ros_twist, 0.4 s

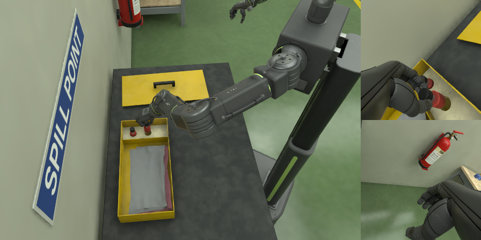R 438 -379 223, 0 0 -100, 99 -15 0, 45, tips 12 10 105, 18 68 105, 3 68 106, -10 68 102, -23 70 91. L 526 370 107, 0 -1 -100, -90 -44 1, 16, tips 13 -23 104, 19 -53 105, 6 -51 105, -8 -36 49, -18 -35 44. Base. Camera 18 960 1152, 30 -52 -80, -87 -50 1

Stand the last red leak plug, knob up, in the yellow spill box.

right_twist: {linear: {x: 0.000, y: 0.000, z: 0.000}, angular: {x: 0.00, y: 0.00, z: 0.00}}
right_gripper: {position: 0.044}
right_thumb: {thumb_x: 0.000, thumb_y: 0.000, thumb_z: 0.000}
right_index: {index_x: 0.000, index_y: 0.000, index_z: 0.000}
right_middle: {middle_x: 0.000, middle_y: 0.000, middle_z: 0.000}
right_ring: {ring_x: 0.000, ring_y: 0.000, ring_z: 0.000}
right_little: {little_x: 0.000, little_y: 0.000, little_z: 0.000}
left_twist: {linear: {x: 0.000, y: -0.005, z: -0.018}, angular: {x: 0.00, y: 0.00, z: 0.00}}
left_gripper: {position: 0.001}
left_thumb: {thumb_x: 0.000, thumb_y: 0.000, thumb_z: 0.000}
left_index: {index_x: 0.000, index_y: 0.000, index_z: 0.000}
left_middle: {middle_x: 0.000, middle_y: 0.000, middle_z: 0.000}
left_ring: {ring_x: 0.000, ring_y: 0.000, ring_z: 0.000}
left_little: {little_x: 0.000, little_y: 0.000, little_z: 0.000}
cmd_vel: {linear: {x: 0.000, y: 0.000}, angular: {z: 0.000}}
